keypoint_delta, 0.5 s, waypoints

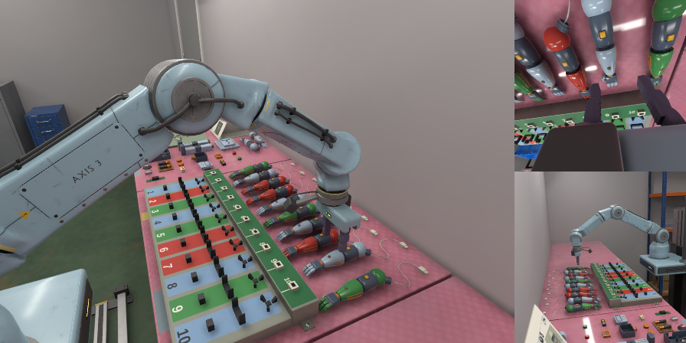R 150 430 557, -1 100 0, 39 0 -92, 49. Base. Camera 492, -1 44 90, 100 3 0

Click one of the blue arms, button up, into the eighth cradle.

R539532523502499500502499500
